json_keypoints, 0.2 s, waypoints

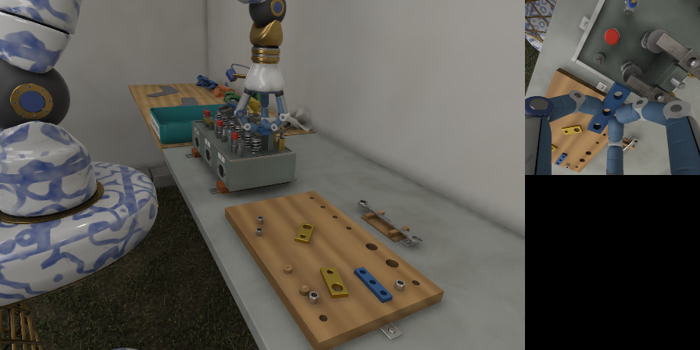R 480 69 142, 0 -1 -100, 100 4 0, 14, tips 0 -21 132, 7 9 129, -8 9 130. Base. Camera 163 -577 354, 41 82 -41, 90 -43 4
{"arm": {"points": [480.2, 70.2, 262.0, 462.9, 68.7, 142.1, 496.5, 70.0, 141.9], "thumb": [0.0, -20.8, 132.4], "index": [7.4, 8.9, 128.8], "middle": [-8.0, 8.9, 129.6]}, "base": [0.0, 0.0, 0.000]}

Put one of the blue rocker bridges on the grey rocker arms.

{"arm": {"points": [492.2, 121.5, 280.7, 482.1, 121.0, 160.8, 502.1, 121.7, 160.7], "thumb": [0.0, -9.6, 125.6], "index": [4.4, 1.9, 124.8], "middle": [-3.2, 1.7, 124.1]}, "base": [-0.1, 0.1, 0.000]}
